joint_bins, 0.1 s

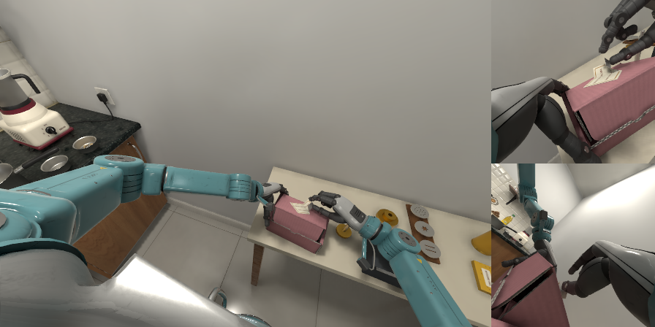R joints 28 16 -33 61 -50 56 72, 492 -18 945, 24 79 -56, 17 53 83, 9, tips 14 30 124, 15 63 125, 7 43 74. L joints 50 37 -83 93 25 -37 79, 478 87 866, -4 -39 -92, -99 10 0, 96, tips 16 30 113, 22 -112 121, 5 -108 124. Torso joints 412. Base. Camera 109 34 1469, 62 30 -73, 43 -90 0

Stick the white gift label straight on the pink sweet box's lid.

129 128 128 127 128 129 128 25 128 128 128 128 128 128 128 128 128 128 128 128 128 128 128 128 255 128 128 128 128 128 128 128 128 128 128 128 128 128
